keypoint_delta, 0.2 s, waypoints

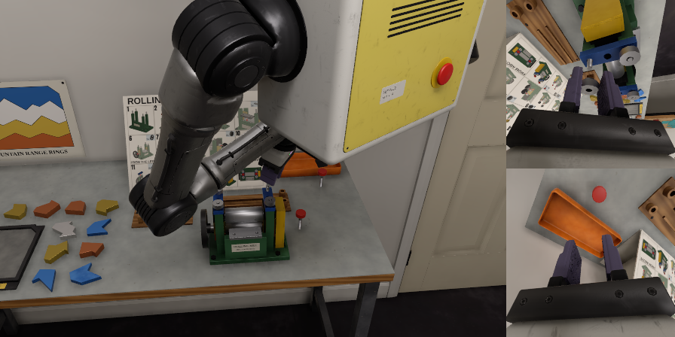R 200 642 1122, 0 100 0, -61 0 -80, 31. L 40 616 854, -22 97 11, -45 0 -89, 23. Base. Camera 830, 0 57 82, 100 1 0

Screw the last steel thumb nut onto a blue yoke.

R500500500499500500499500500 L502512503512501519490501477 B500500500
